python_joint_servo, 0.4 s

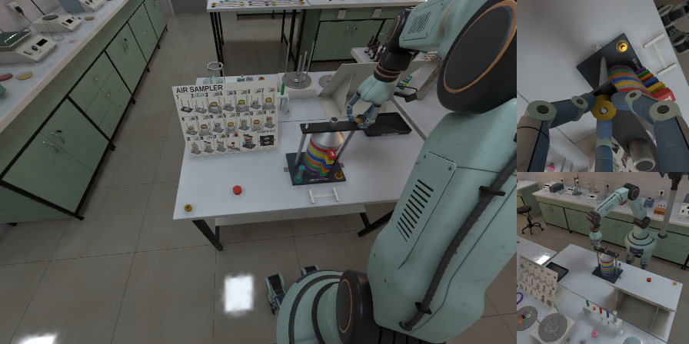R joints 28 19 86 4 68 -139, 452 -239 262, 1 0 -100, -33 94 0, 20, tips 0 -17 146, 16 9 146, -15 11 146. Torso joints 271. Base. Head -12 56. Camera 43 195 679, 55 -12 -83, -21 -98 0
arm.servo_j([0.495, 0.329, 1.495, 0.074, 1.189, -2.427])
arm.gripper.move(0.020)
arm.move_thumb(0.000, -0.017, 0.146)
arm.move_index(0.016, 0.009, 0.146)
arm.move_middle(-0.015, 0.011, 0.146)
torso.move(0.271)
base.move(0.000, 0.000, 0.000)
head.move(-0.210, 0.977)

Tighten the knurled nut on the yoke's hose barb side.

arm.servo_j([0.498, 0.326, 1.496, 0.079, 1.188, -1.717])
arm.gripper.move(0.005)
arm.move_thumb(0.000, 0.004, 0.134)
arm.move_index(-0.009, -0.006, 0.129)
arm.move_middle(0.007, -0.005, 0.130)
